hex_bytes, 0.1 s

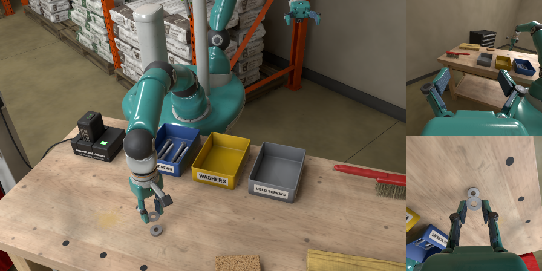R -175 792 701, 0 100 0, -77 0 -63, 32. L 349 581 1424, -6 7 -100, -100 -1 6, 96. Camera 1771, -3 61 79, 100 5 0

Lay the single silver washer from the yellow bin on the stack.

7FB7F586A800800800B31800800800800800800000
